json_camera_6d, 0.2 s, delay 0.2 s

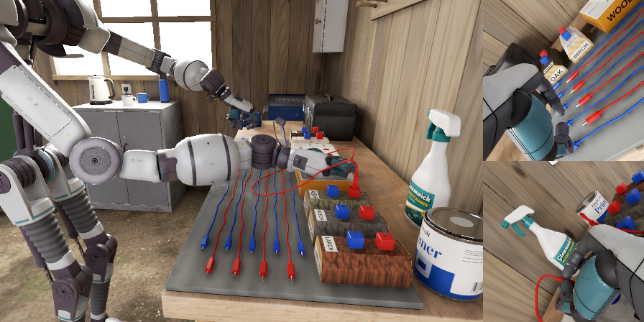R 303 11 801, 96 10 25, 21 32 -92, 0, tips 24 47 133, 27 71 136, 8 57 78. L 15 -144 1303, 11 83 55, -99 6 12, 3, tips 24 -41 133, 27 -76 136, 8 -54 93. Base. Camera 377, 0 -94 -33
{"right": {"position": [0.303, 0.011, 0.801], "rotation": [0.167, -0.943, -0.288, 0.206, 0.319, -0.925], "gripper": 0.000, "thumb": [0.024, 0.047, 0.133], "index": [0.027, 0.071, 0.136], "middle": [0.008, 0.057, 0.078]}, "left": {"position": [0.015, -0.144, 1.303], "rotation": [-0.068, 0.558, -0.827, -0.991, 0.056, 0.119], "gripper": 0.003, "thumb": [0.024, -0.041, 0.133], "index": [0.027, -0.076, 0.136], "middle": [0.008, -0.054, 0.093]}, "base": [0.000, 0.000, 0.000]}

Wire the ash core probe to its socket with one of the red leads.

{"right": {"position": [0.303, 0.014, 0.802], "rotation": [0.170, -0.942, -0.289, 0.206, 0.320, -0.925], "gripper": 0.000, "thumb": [0.027, 0.064, 0.124], "index": [0.031, 0.053, 0.125], "middle": [0.008, 0.056, 0.078]}, "left": {"position": [0.015, -0.143, 1.303], "rotation": [-0.068, 0.558, -0.827, -0.991, 0.055, 0.119], "gripper": 0.003, "thumb": [0.024, -0.042, 0.133], "index": [0.027, -0.077, 0.136], "middle": [0.008, -0.054, 0.093]}, "base": [0.000, 0.000, 0.000]}
